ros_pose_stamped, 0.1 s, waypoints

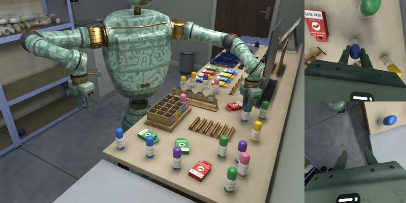R 410 -368 187, 0 1 -100, 86 52 0, 51. L 545 399 84, 0 0 -100, 99 -13 0, 31. Base. Camera 1355 -420 697, -82 31 -48, 37 93 -2
right_pose: {position: {x: 0.4101, y: -0.3684, z: 0.1867}, orientation: {x: -0.492, y: -0.870, z: -0.004, w: 0.004}}
right_gripper: {position: 0.0505}
left_pose: {position: {x: 0.5448, y: 0.3990, z: 0.0844}, orientation: {x: 0.752, y: 0.659, z: 0.001, w: 0.000}}
left_gripper: {position: 0.0307}
base: {forward: 0.0000, left: 0.0000, turn_left: 0.000}

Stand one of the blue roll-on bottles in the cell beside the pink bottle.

right_pose: {position: {x: 0.4103, y: -0.3684, z: 0.1870}, orientation: {x: -0.490, y: -0.872, z: -0.002, w: 0.004}}
left_pose: {position: {x: 0.5452, y: 0.3991, z: 0.0902}, orientation: {x: 0.754, y: 0.656, z: -0.004, w: 0.000}}
left_gripper: {position: 0.0257}
base: {forward: 0.0002, left: 0.0003, turn_left: 0.000}
